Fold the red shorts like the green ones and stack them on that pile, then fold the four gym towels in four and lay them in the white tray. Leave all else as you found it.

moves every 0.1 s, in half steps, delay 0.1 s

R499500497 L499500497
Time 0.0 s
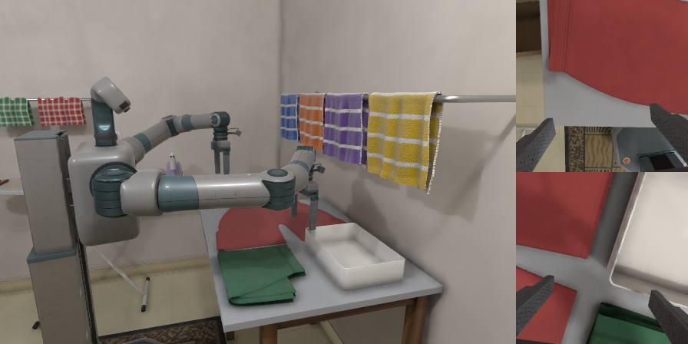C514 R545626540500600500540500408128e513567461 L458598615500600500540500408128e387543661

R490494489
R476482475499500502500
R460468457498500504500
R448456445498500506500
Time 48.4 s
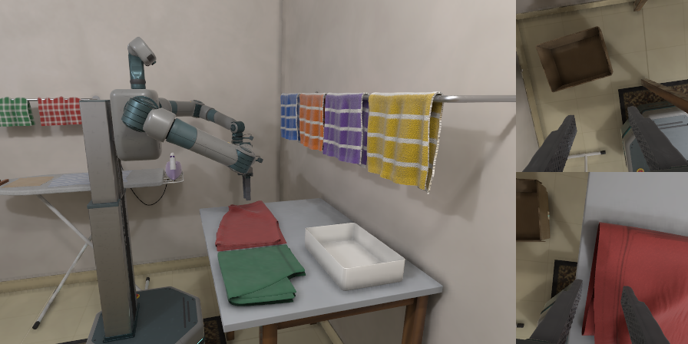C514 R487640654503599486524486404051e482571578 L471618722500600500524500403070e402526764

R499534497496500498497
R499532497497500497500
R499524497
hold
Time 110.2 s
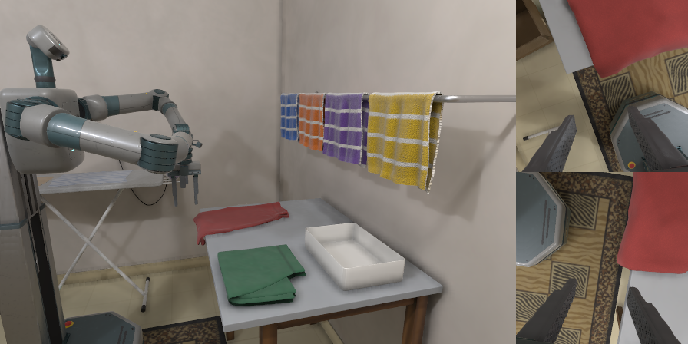C514 R427613558500600500597500524069e428544474 L410613628500600499507499400071e365511692

hold
hold
hold
hold
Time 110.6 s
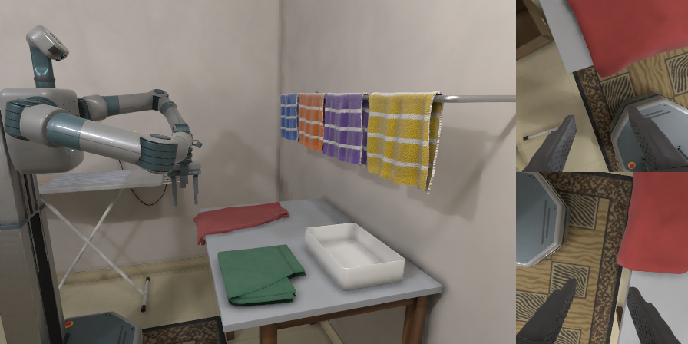C514 R427613558500600500597500524069e428544474 L410613628500600499507499400071e364511692

R496506500502500494500 L497504497505506498500
R496514500503500488500 L498510495511510496500
R496520500504500485500 L496514494513514495500
R496522500504500480500 L496516494516516494500
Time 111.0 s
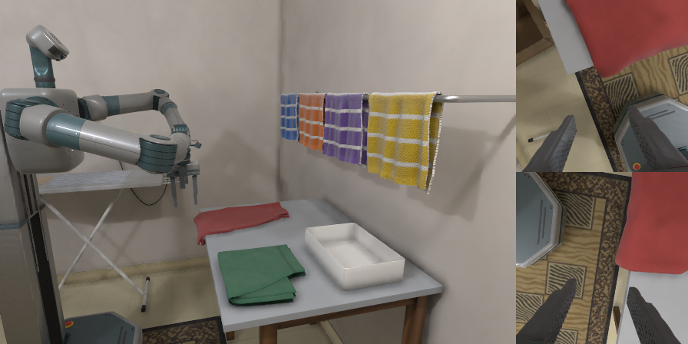C514 R427614559502600501597497524069e428545473 L410613628501600501504501400071e366511691

R493524501505500478500 L496518494518520493500
R492524503506500476500 L497518492520522493500
R492526503508500477500 L497520492521522492500
R492528503508500475500 L495522491521522492500
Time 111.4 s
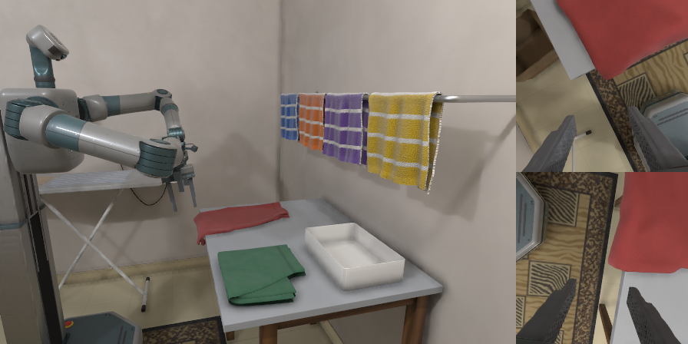C514 R426618559516599504596483524069e427548473 L409616627506599512492513401071e370511686

R492530503507500473500 L495524491524524491500
R492530503508500471500 L498524490524526491500
R493530506508500471500 L498526490525528491500
R493532506508500471500 L499526491526528490500e541522455
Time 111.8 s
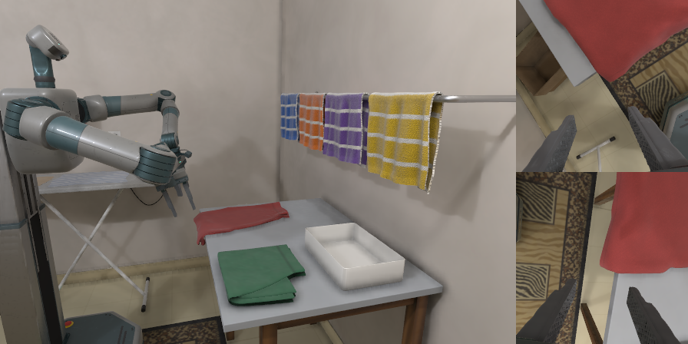C514 R425623560532594508592467523069e426553473 L409620626514596524479526406071e377512680

R493532506509500469500 L497528492528528490500e536538461
R494534504508500466500 L497530492529530488500e535544459
R494536504508500466500 L497532492529530488500e533554460
R494534504508500466500e494534513 L499530493529532488500e527560462
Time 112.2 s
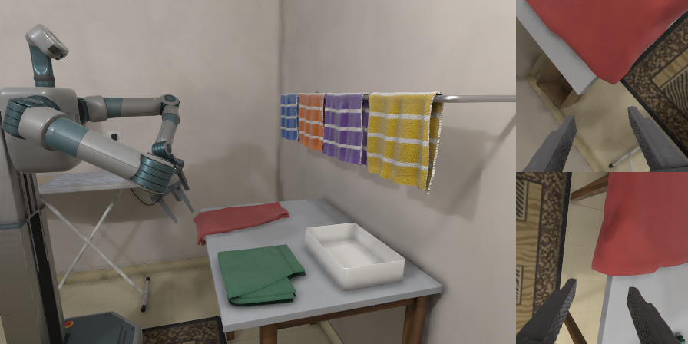C514 R424628561549587512584450521069e424560475 L409625624525590536466543416071e383518672

R496532505511500465500e482546516 L499530493531532489500e525558456
R496534505511500465500e478548517 L499532493531532489500e529548447
R495538507509500463500 L499534493532532487500
R498536506509500463500 L499534493530532487500
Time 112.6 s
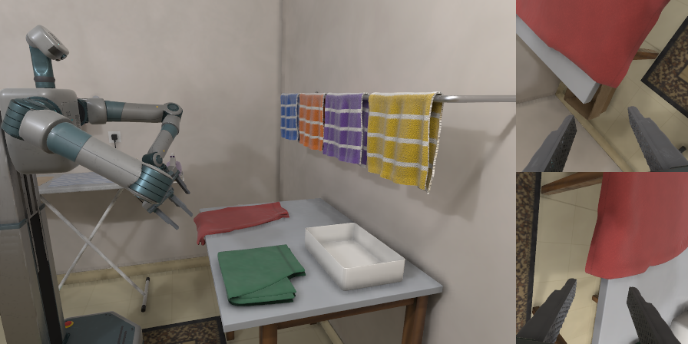C514 R424634562565574516572433518069e421568478 L409630623538581545455559433071e388528664

R498538506509500463500 L500534496529532484500
R498538506509500463500 L500534496528530480500
R497540507509500463500 L500536496524528473500
R498540506511500464500e460560513 L501538494522526468500e494592467
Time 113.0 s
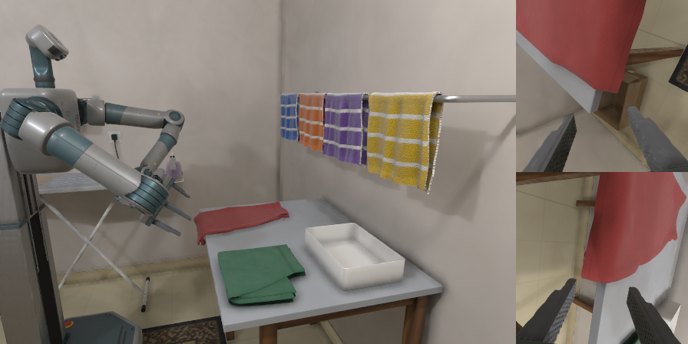C514 R424640563580557520556418514069e416578481 L409636623555568549451573453071e393537653

R496540505511500464500e450568505 L501538494521526466500e476610490
R496538505509500465500e443570495 L498538495519524465500e464614502
R494530504508500471500e452556495 L498530495514520471500e468588504
R497520503505500478500e467538495 L497522497511514481500e477556503
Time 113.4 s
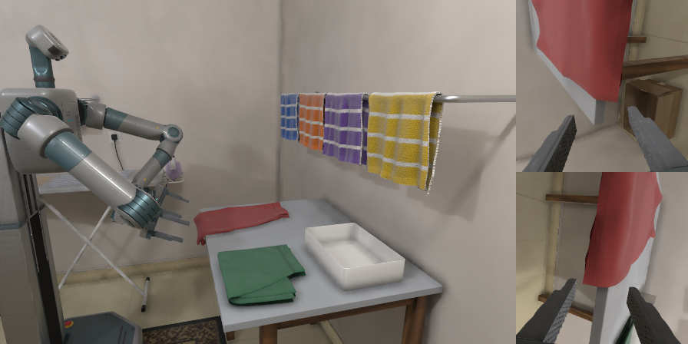C514 R424647564590538522537408509069e407590483 L409642622573550546461587469071e390555649

R497514501504500486500e480522496 L499514497507510488500e486534503
R498512499502500490500e485516496 L494526478501510494500e464552524
R498510499502500490500e485514496 L491538450493512497500e408600567
R497510501502500490500e485516496 L494534458493510495500e343640607
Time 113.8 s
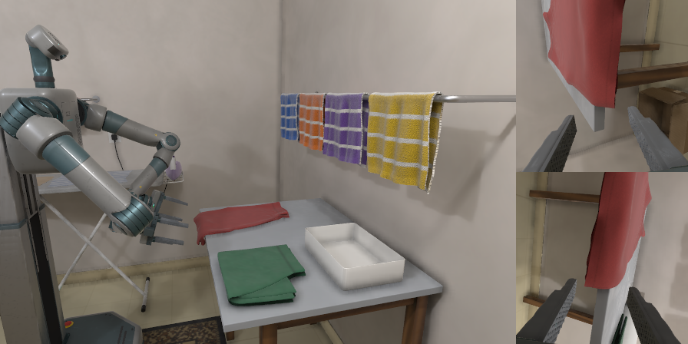C514 R424649564593530523529405507069e402596483 L409645620579543543466590474071e386565650

R497510503503500488500e484516497 L502506512508506486500e297646624
R497518503505500483500e471528496 L506494546521508476500e317612598
R497524501507500475500e455540498 L503504543525514467500e365576555
R498532499509500469500e442550499 L502522516524522465500e411554519
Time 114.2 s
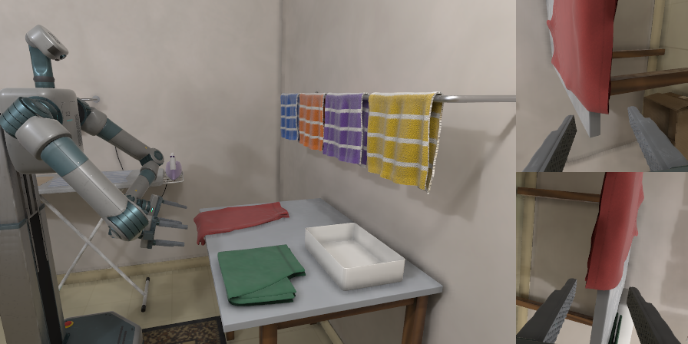C514 R423651564594523523523403505069e398600483 L409648618583538541469592477071e358588667

R498532499510500467500e436552501 L502532496522526464500e435546500
R498528499511498465500e435550505 L499534491519526465500e444542493
R497526501508498466500e436546507 L498534490519524467500e450538489
R498524499508500466500e438542513 L499532491516520468500e451540481
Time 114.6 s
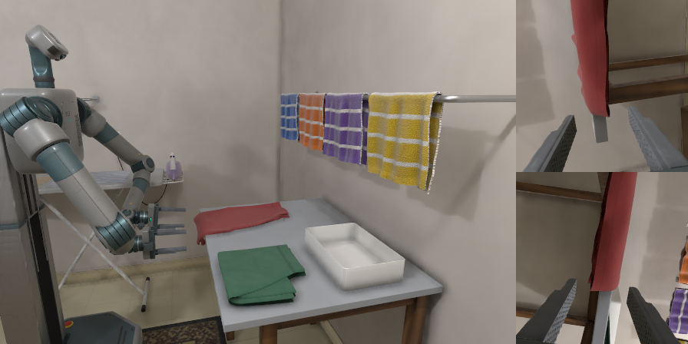C514 R424656565597501524501400500069e387609483 L410653620594512532490599494071e344598668

R500524500507500468500e445536522 L501530494516514468500e454544471
R500522500508500471500e449532528 L501526494512508466500e456548461
R503520499508500471500e450528531 L502524496511504465500e460550452
R502518501507500473500e453526539 L502522496511502465500e464550443
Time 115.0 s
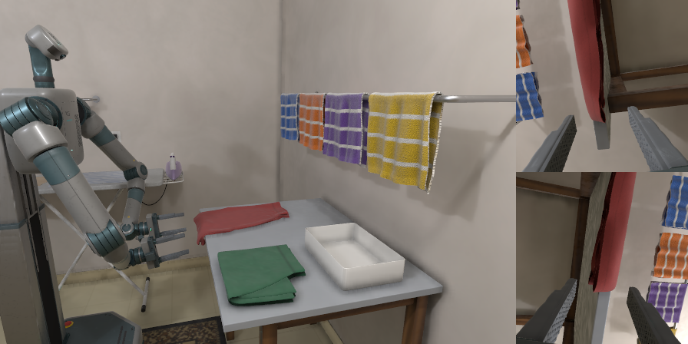C514 R424659565596484524484401496069e377616487 L410657619597493525507600502071e336606664

R504518500507500473500 L503522497510502467500e469548436
R504516502507500475500 L503520497509500469500e473544432
R504516502506500476500 L505520498508500471500e477540427
R504514502505500478500 L503518497507500473500e487536423
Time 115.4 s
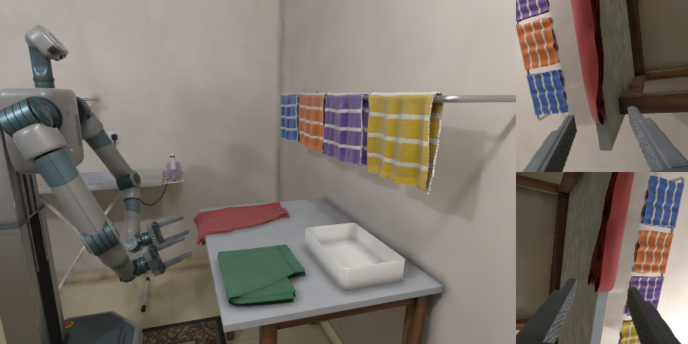C514 R425662565591465523466406491069e369620496 L411661619593470523529595507071e330614652

R504512500504500480500 L503518497507500475500e500530419
R504512500506500481500 L505516498506500476500
R503512497505502483500 L505514498507500479500
R501508498503502488500 L503510499504500485500
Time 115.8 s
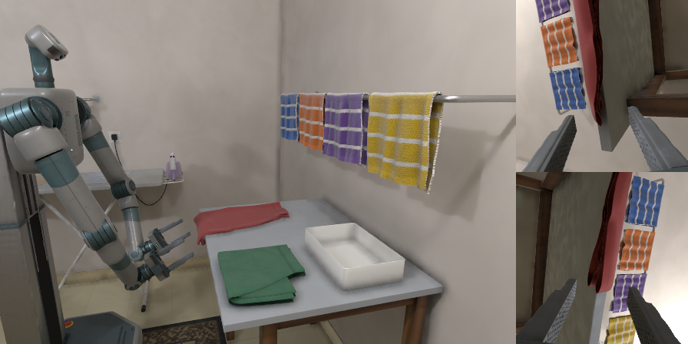C514 R426664565586453522455412488069e361622508 L412664618587455521544589511071e329620638

hold
R501504498
L500502500500498500500
hold
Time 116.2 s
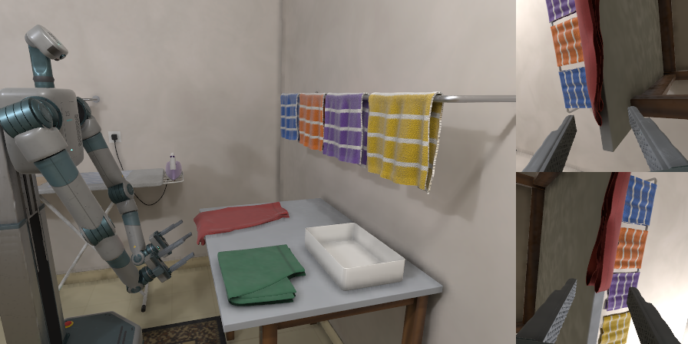C514 R425664565584450521451413488069e355622518 L412665618584450520549587512071e330622628

hold
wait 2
L500504500
hold
hold
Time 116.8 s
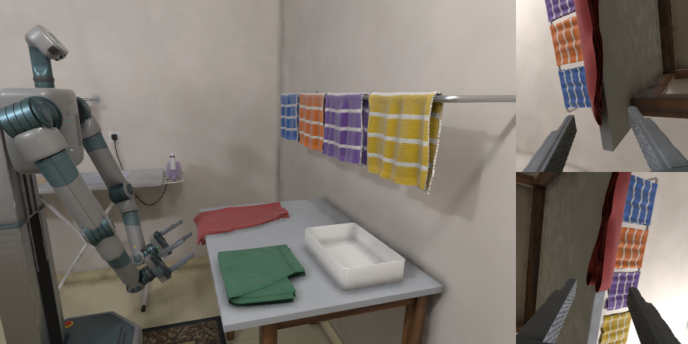C514 R426664565584450521452413488069e355622518 L412665619584450521548587512071e330622628

hold
R510498502 L512494498500500500497
R521492507 L525486498500500500494
R535484511 L539478499
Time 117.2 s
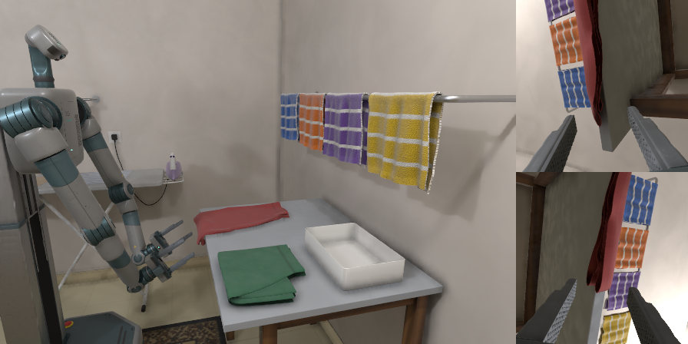C514 R426664565584450521452413488069e355622518 L413664619584450521548587512064e330622628

R541480511 L546474498
R545478513 L548472499
R545478513 L551470498500500500495
R541480511 L545474497
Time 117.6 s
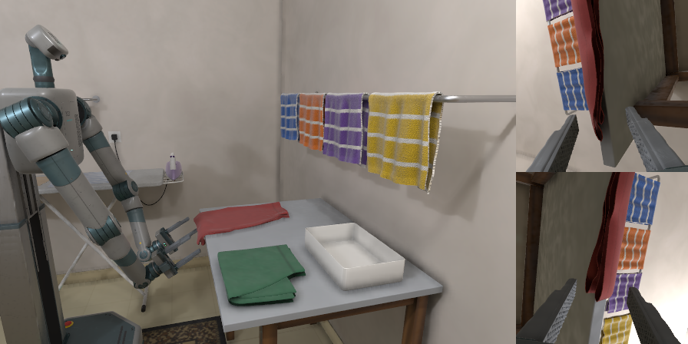C514 R432660567584450521452413488069e361621515 L420660618584450521548587512065e334620631

R533482510500498500491 L540476498500500500493
R522486505 L525484498
R510492502501498498480 L512490498503500499490
R504496500 L504496500
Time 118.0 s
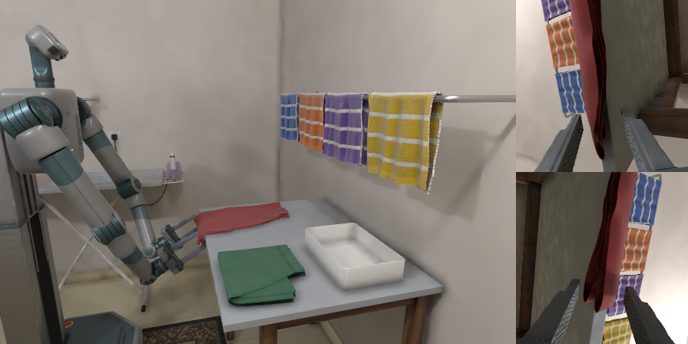C514 R439657569584450521452413488048e367619513 L427655618584450521548587512043e338618634

R502496501500500500487 L500496500500500500487
R502494501 L500496500
R500494500500500500490 L500494500500500500488
R500494500500500500490 L502494501
